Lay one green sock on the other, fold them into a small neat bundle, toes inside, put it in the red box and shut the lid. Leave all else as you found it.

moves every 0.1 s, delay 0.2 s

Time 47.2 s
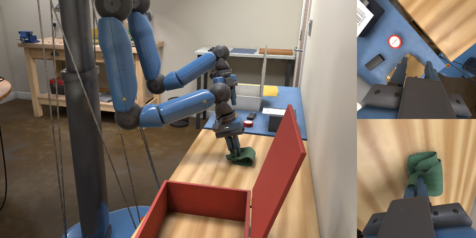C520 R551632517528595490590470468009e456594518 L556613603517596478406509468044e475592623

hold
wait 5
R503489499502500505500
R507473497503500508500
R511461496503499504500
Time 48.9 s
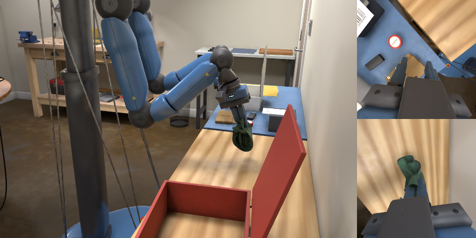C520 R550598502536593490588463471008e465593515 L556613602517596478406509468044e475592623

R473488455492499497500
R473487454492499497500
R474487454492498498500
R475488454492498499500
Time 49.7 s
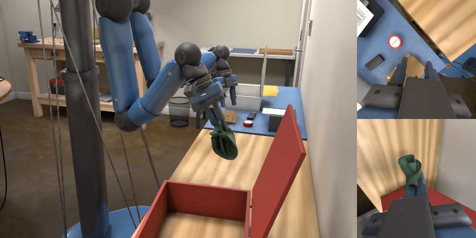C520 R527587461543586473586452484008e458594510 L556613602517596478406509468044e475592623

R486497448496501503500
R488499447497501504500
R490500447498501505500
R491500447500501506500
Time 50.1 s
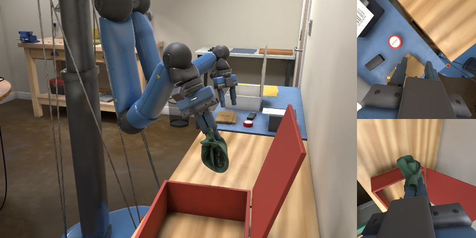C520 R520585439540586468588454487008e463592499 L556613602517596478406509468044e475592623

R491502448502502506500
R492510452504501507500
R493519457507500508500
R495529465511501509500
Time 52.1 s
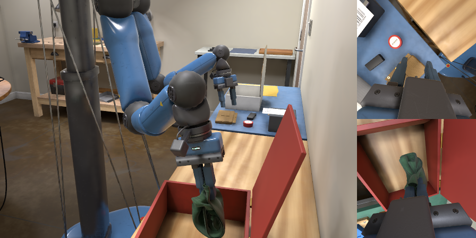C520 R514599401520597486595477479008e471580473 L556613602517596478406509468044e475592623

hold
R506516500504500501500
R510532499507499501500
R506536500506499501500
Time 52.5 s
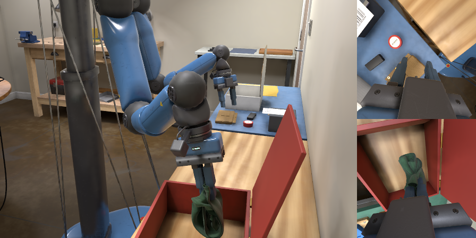C520 R514600401520597486595477479008e472580473 L556613602517596478406509468044e475592623

R499534501505499500500
R491529503
R484524504
R482521504500500501500
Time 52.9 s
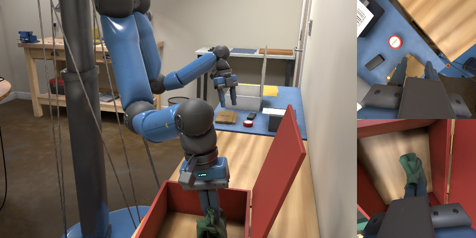C520 R516616401519598496596480478008e470581473 L556613602516596478406509468044e475592623

R483520504500500502500
R484519504500500502500
R485518504501500502522
R487511503501500504500
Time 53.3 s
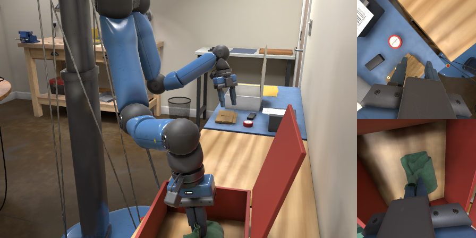C520 R508626403518598496596482478008e466584478 L556613603517596478406509468044e475592623

R489504503501500505540
R490500503501500505500
R490498503501500504540
R491496502501500504533
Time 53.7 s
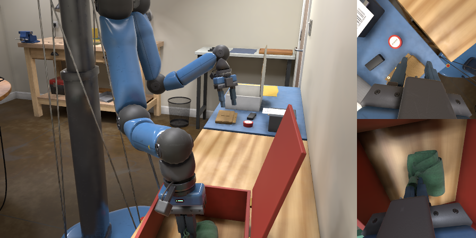C520 R503629404513599497597487478020e465585479 L556613603517596478406509468044e475592623

R493491501
R497479500
R501467500499500499500
R506460499497500495500
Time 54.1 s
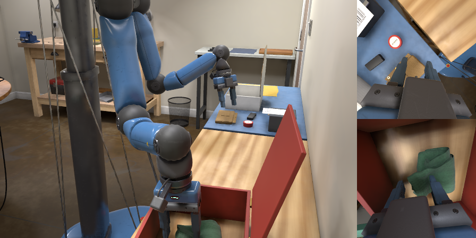C520 R499626405509600499597491478060e465584478 L556613602517596478406509468044e475592623

R511457498494500491496
R515455496492500488500
R516458496492499488500
R510475498495499492500
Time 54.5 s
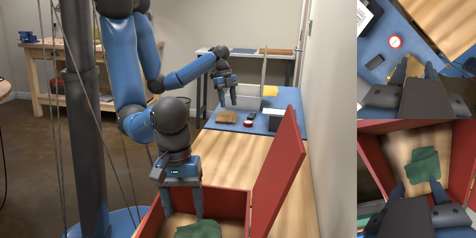C520 R503608404518598491596480479060e465584477 L556613602517596478406509468044e475592623

R503492499
hold
hold
hold
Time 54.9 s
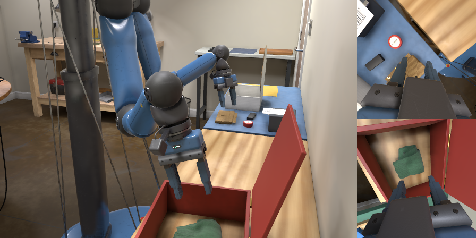C520 R506599404528595486593470481056e465583476 L556613603517596478406509468044e475592623

hold
hold
hold
R499500500
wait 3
R511484498498500496500
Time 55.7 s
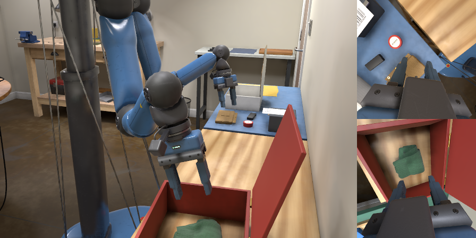C520 R506599403528595486593470481056e465583476 L556613602517596478406509468044e475592623

R523468495496500491500
R528461493497500490500
R529460493499499490500
R529460493499499490500
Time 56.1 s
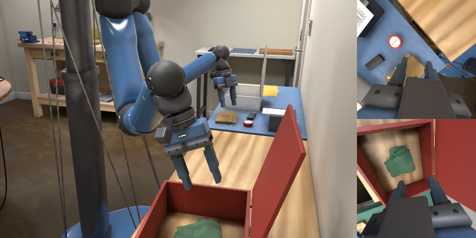C520 R514588401537591482590460482056e468581472 L556613602517596478406509468044e475592623

R529460493500499491500
R529460493501499491500
R529459493501499491500
R530461493502499491500
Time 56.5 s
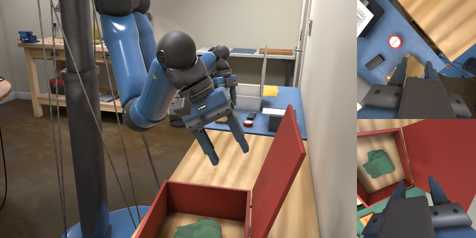C520 R527570398550585483584447484056e474573463 L556613602517596478406509468044e475592623

R531464492503500492500
R532474492502500496500
R532484493501500499500
R521493495
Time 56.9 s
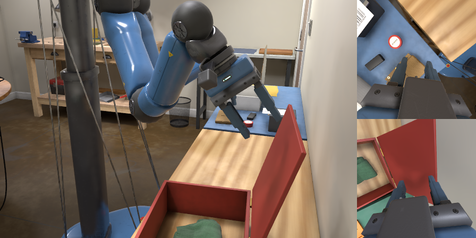C520 R541555395559580486578440482056e481563455 L556613602517596478406509468044e475592623

hold
R499499500
hold
hold
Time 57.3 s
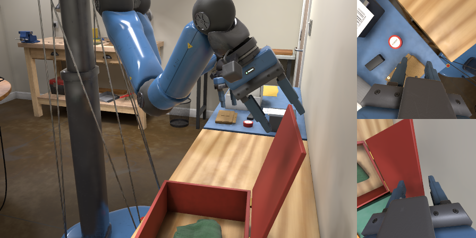C520 R547553394558580486578440482056e484559454 L556613602516596478406509468044e475592623

hold
R506510498
R510520496
R508521496500500501500
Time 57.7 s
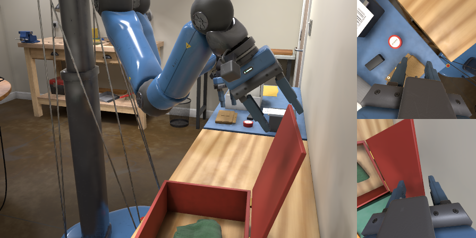C520 R548556393559580486578440482056e484560454 L556613603517596478406509468044e475592623

R502516499500500500494
R488507503500500497500
R474498506498500493486
R464495508498501491500
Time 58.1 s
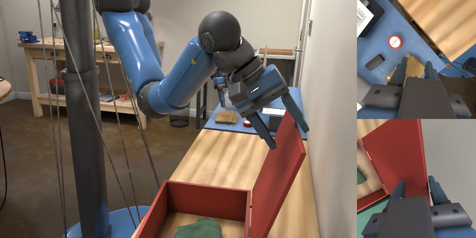C520 R546561393561578486576437482044e482563457 L556613602516596478406509468044e475592623

R459495509498500491491
R456498510498500492500
R454503510499500494494
R454507511499500496500
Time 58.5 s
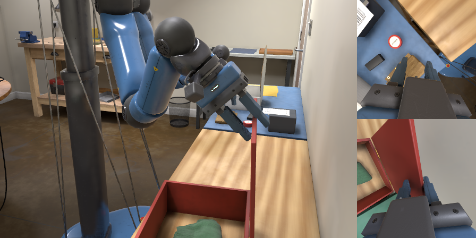C520 R530559397570570483568428484034e470573462 L556613602517596478406509468044e475592623

R454511511499500497500
R455515511500499497500
R456518511500499498500
R460524510500500498500
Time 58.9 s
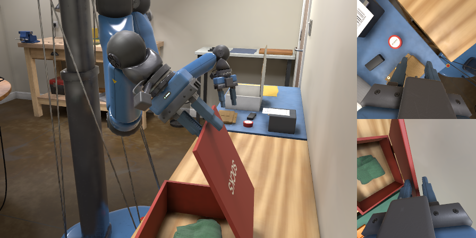C520 R510564402574565483564424485028e458581469 L556613602517596478406509468044e475592623

R465531508500500498503
R469535507499500498500
R473538506499500498506
R477539506500500498500
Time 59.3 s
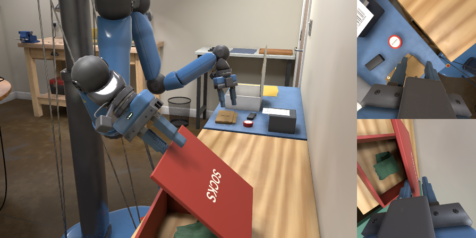C520 R494577405576563482561422486028e450587481 L556613602517596478406509468044e475592623

R481539505500500498503
R486537504499500498500
R489534503499500498500
R492528502
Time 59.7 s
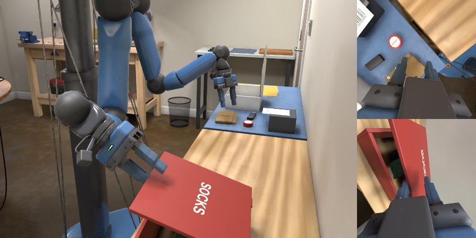C520 R485596408578559482558419487037e447591492 L556613602517596478406509468044e475592623

R495523501
R497519501
R496515501
R492508502
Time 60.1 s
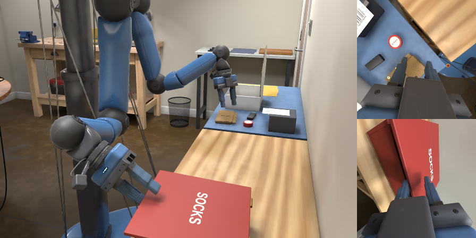C520 R483607408579559482557419487037e447592496 L556613602517596478406509468044e475592623

R488500503500500500505
R485487504501500502500
R484474504501500505520
R487464503500500506500
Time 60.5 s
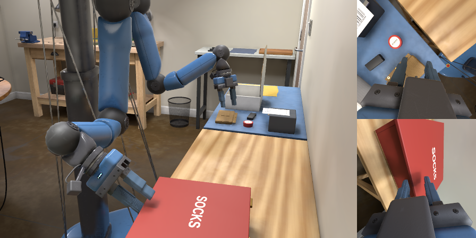C520 R478606409578560482558420486037e446592496 L556613602517596478406509468044e475592623

R491457502499500505540
R494452501497500504531
R496453501495500502500
R498472501
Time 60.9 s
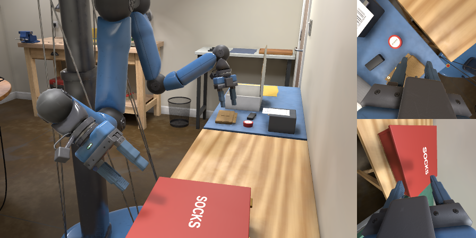C520 R473584410573566479565425489080e444590489 L556613602517596478406509468044e475592623

R500491500
hold
hold
R500500500499500500500
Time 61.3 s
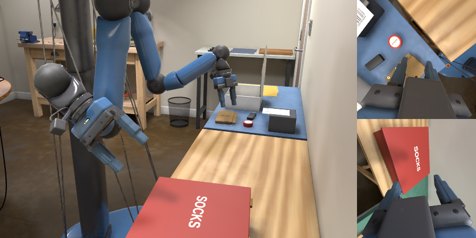C520 R473580411573565478565424490080e443589486 L556613602517596478406509468044e475592623

hold
hold
hold
hold
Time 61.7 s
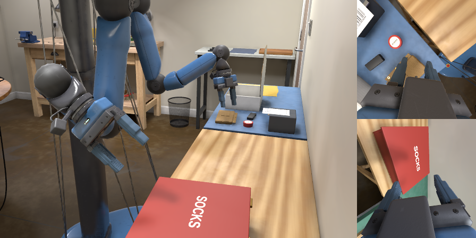C520 R473580411573565478565424490080e443589487 L556613602517596478406509468044e475592623

hold
hold
R500500500
hold
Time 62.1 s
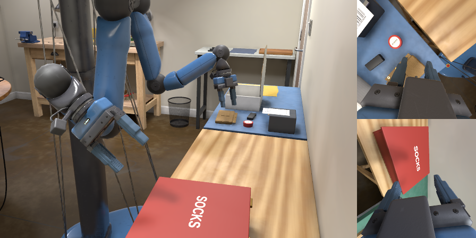C520 R473580411573565478565424490080e443589487 L556613602517596478406509468044e475592623

hold
hold
hold
hold
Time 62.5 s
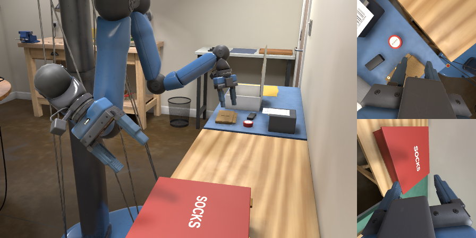C520 R473580410573565478565424490080e443589487 L556613602517596478406509468044e475592623

done
